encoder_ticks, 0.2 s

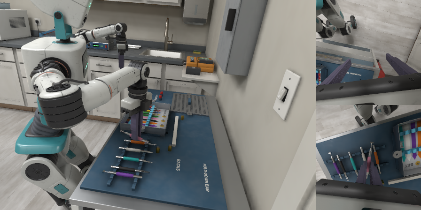R joints 111 74 -103 128 -81 93 -82, 344 -307 87, 0 -1 -100, 70 72 0, 11. L joints 148 84 -126 119 105 -107 35, 329 400 160, 0 0 -100, 0 100 0, 128. Torso joints 310. Base. Camera 246 -973 533, 23 88 -42, 97 -22 7
3315,2888,880,3501,1128,3106,1111,11,3732,3009,616,3400,3247,833,2446,128,310,0,0,2048

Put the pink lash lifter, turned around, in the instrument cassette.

3314,2803,876,3491,1142,3074,1426,0,3732,3010,616,3400,3246,834,2446,128,310,0,0,2048
